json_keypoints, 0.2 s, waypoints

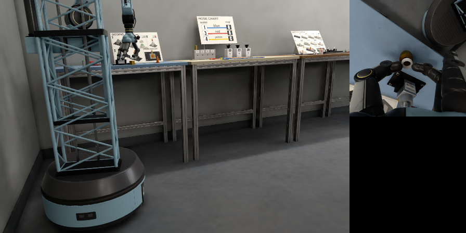R 481 -250 914, 0 1 -100, -68 73 0, 21, tips 0 -25 158, 30 102 174, 0 19 160, -30 96 176. Base. Camera -1515 -365 922, 97 -10 -24, -11 -99 -4
{"arm": {"points": [480.8, -251.2, 1034.0, 495.0, -265.4, 913.9, 467.2, -235.6, 914.0], "thumb": [0.0, -24.7, 158.4], "index": [30.3, 101.8, 174.1], "middle": [0.0, 19.4, 160.1], "ring": [-30.3, 95.6, 175.7]}, "base": [0.0, 0.0, 0.000]}

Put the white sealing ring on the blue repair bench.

{"arm": {"points": [482.8, -251.8, 1025.9, 492.1, -260.7, 905.8, 474.1, -241.4, 905.9], "thumb": [0.0, -19.1, 155.9], "index": [30.3, 108.4, 169.7], "middle": [0.0, 11.4, 156.5], "ring": [-30.3, 95.2, 175.8]}, "base": [0.1, 0.0, 0.001]}
